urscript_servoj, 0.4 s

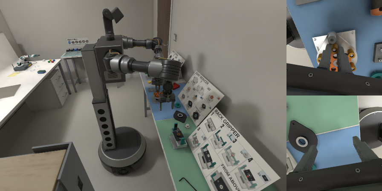R joints 98 42 -125 121 -61 -10 -106, 421 -295 116, 0 0 -100, -100 -3 0, 81. L joints 87 2 -115 102 -66 -8 77, 421 37 74, 0 0 -100, 93 -37 0, 15. Torso joints 806. Base. Camera 167 -1154 818, 8 83 -55, 99 -12 -4
servoj([1.7129, 0.7266, -2.1814, 2.1171, -1.0679, -0.1664, -1.8519]) # right
rq_move(66) # right
servoj([1.5149, 0.0419, -2.0076, 1.7877, -1.1513, -0.1482, 1.3444]) # left
rq_move(221) # left
set_torso([0.806])
set_base([0.000, 0.000, 0.0000])

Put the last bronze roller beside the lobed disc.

servoj([1.5118, 0.0415, -2.0093, 1.7848, -1.1498, -0.1509, 1.3424]) # left
rq_move(186) # left
set_base([0.000, 0.000, 0.0002])
